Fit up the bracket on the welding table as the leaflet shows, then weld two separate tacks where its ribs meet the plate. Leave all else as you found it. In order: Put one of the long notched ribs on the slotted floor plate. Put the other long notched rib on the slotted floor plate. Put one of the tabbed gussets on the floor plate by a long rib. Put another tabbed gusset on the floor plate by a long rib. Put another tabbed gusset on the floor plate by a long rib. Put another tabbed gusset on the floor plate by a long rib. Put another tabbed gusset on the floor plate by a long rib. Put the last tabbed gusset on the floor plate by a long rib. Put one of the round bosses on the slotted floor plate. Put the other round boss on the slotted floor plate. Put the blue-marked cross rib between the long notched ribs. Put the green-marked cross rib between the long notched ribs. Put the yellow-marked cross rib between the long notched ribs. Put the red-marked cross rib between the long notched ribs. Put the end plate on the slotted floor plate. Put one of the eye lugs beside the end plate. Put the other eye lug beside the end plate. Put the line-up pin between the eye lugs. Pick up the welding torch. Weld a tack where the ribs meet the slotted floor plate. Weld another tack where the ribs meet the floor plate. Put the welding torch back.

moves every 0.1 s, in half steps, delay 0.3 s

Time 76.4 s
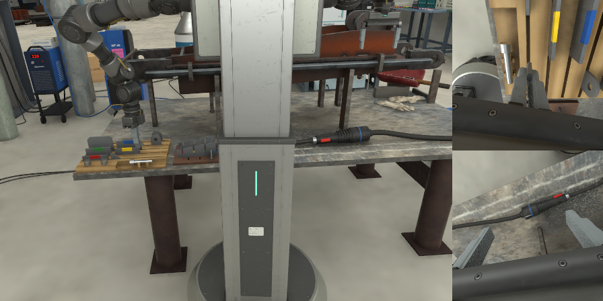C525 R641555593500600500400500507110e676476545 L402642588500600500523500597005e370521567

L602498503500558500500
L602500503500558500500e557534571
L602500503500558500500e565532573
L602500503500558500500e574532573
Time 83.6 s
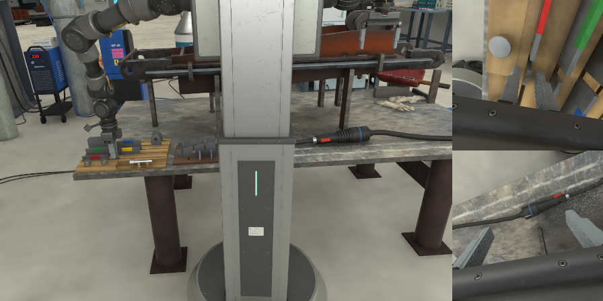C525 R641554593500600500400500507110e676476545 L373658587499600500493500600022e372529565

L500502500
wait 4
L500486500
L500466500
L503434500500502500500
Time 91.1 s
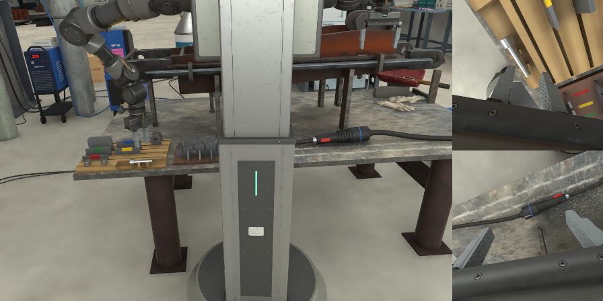C525 R641554593500600500400500507110e676476545 L403643582500600500558500582038e370522565

L397526485501448501500
L412524486501456501500
L438522489500468500500
L465518493500482500500
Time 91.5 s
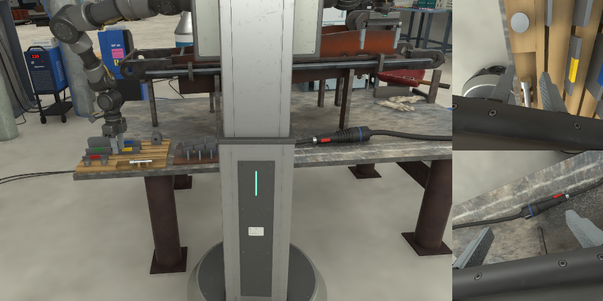C525 R641554593500600500400500507110e676476545 L382647578500600500523500597038e367520558

hold
hold
hold
hold
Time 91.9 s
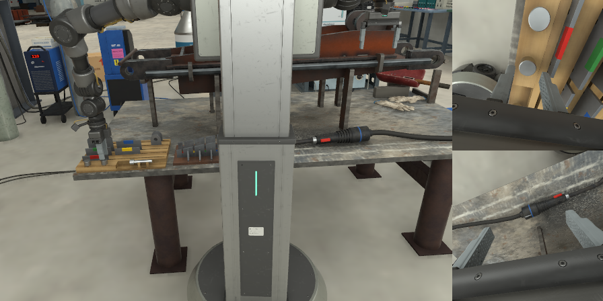C525 R641554593500600500400500507110e676476545 L365653576501600500494500600038e367523557

L500508500500498500500
L500516500
L501522499
L500524500
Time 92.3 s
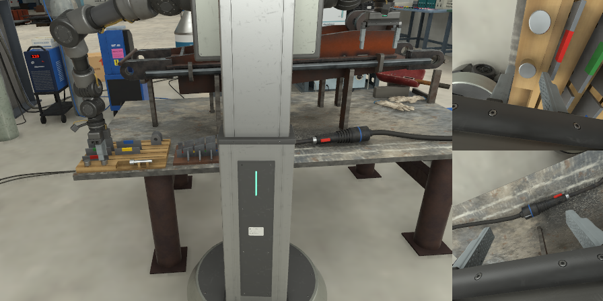C525 R641555593500600500400500507110e676476545 L365653576500600500494500600038e368523557

L500522500
L501516501500500500462
L500508500
L500504500
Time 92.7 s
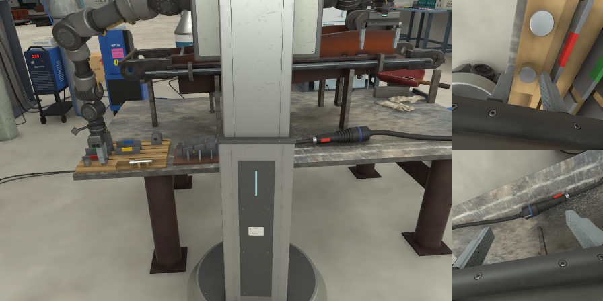C525 R641554593500600500400500507110e676476545 L365657576500600500493500600038e369527558

hold
hold
hold
hold
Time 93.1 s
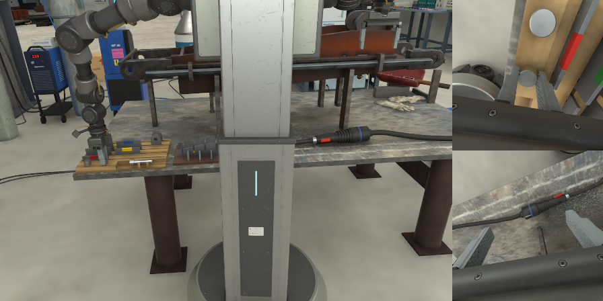C525 R641555593500600500400500507110e676476545 L365659576500600500493500600026e370529559

L500486500
L501468499
L510446501500504500500
L523436503500508500500
L552452507500518500500
L582476508500530500500
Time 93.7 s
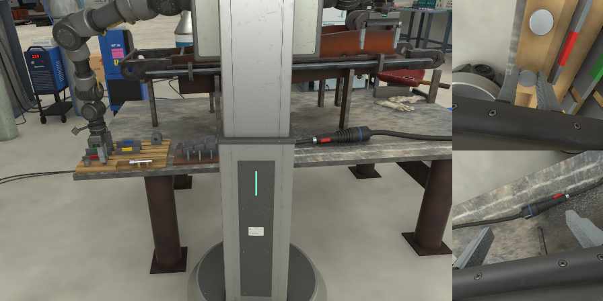C525 R641554593500600500400500507110e676476545 L365656576500600500493500600026e369526558

L609494513500540500500e507506524
L622498514499544499500e514516540
L629500515499548499500
L627500514500546500500
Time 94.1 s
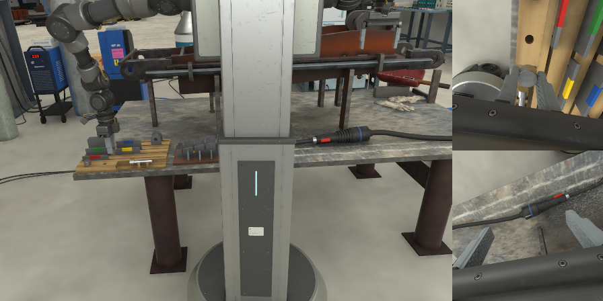C525 R641554593500600500400500507110e676476545 L375647577500600500505500600026e366519555

L630500514500546500500
L630500514500548500500
L629500515499548499500e552546578
L627500514499546499500
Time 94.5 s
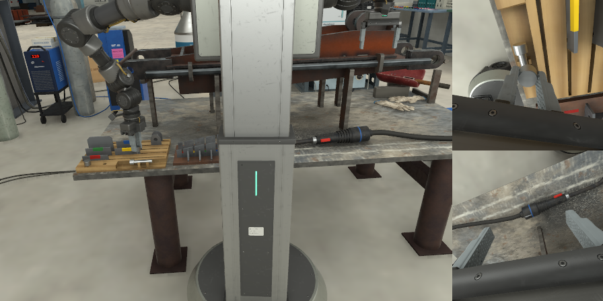C525 R641554593500600500400500507110e676476545 L404647580500600500541500591026e370524564

L629500515500546500500
L629500513500546500500
L627500514500546500500e603546589
L630500514500546500500
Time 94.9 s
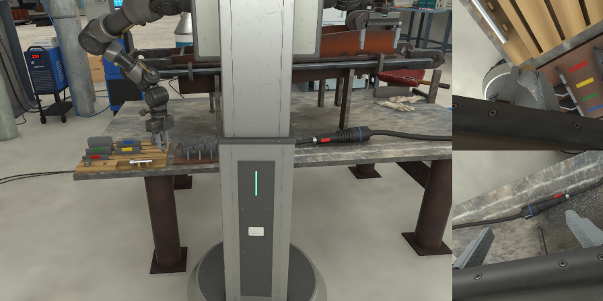C525 R641555593500600500400500507110e676476545 L431647583500600500569500572026e380533579

L627500514499546501500
L630502514500548500500
L624510514500546500500
L617522513500542500500e629528544
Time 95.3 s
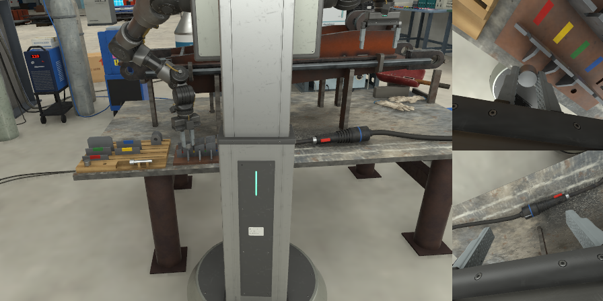C525 R641554593500600500400500507110e676476545 L453647585500600500587500550026e400543596

L592540510500534500500
L568554508500524500500
L538550504500514500500
L516534501501506499500
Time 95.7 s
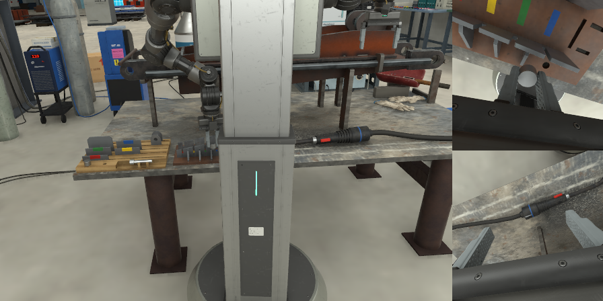C525 R641555593500600500400500507110e676476545 L482650588500600500599500516026e427550608

hold
L500504500
hold
L500500500
